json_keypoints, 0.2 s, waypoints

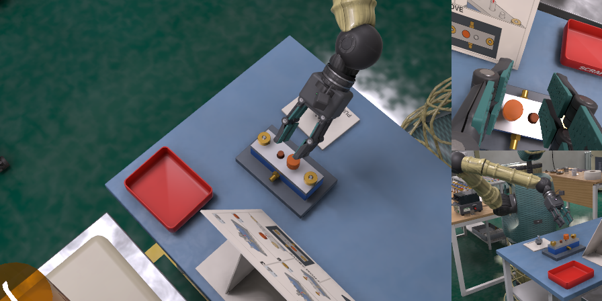R 686 29 166, 65 27 -71, 38 -93 0, 40. Camera 999 560 1360, -13 -43 -89, -93 38 -4
{"arm": {"points": [607.8, -3.3, 251.2, 674.9, 56.7, 166.4, 697.6, 1.5, 166.3]}}

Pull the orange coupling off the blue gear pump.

{"arm": {"points": [612.1, 1.1, 219.0, 678.9, 61.4, 134.3, 701.8, 6.1, 134.0]}}
